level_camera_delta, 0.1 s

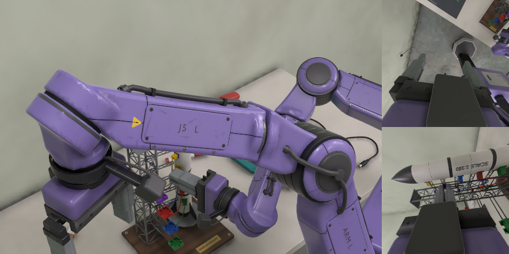R -43 917 889, -83 0 56, 0 100 0, 7. L -127 570 445, 0 100 0, 57 0 82, 94. Camera 1132, -1 65 76, 100 1 0

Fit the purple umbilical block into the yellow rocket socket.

R502499504500501501493 L500500500
